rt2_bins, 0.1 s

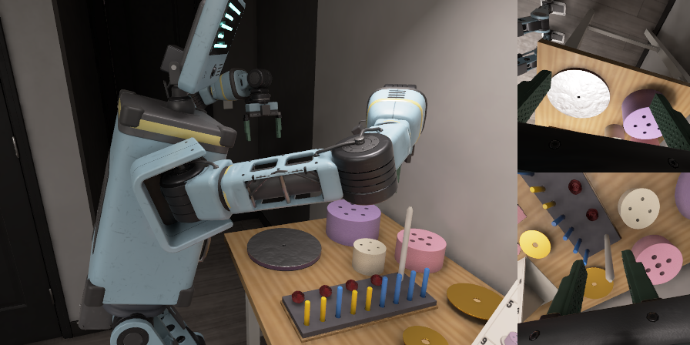R 525 -257 1159, 1 1 -100, 37 93 1, 40. L 407 289 1174, 1 -16 -99, 100 0 0, 110. Base. Camera -67 -913 1478, 33 88 -33, 93 -36 -1

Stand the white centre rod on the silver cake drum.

0 133 126 127 128 128 143 162 128 128 128 128 128 128 0 128 128 128
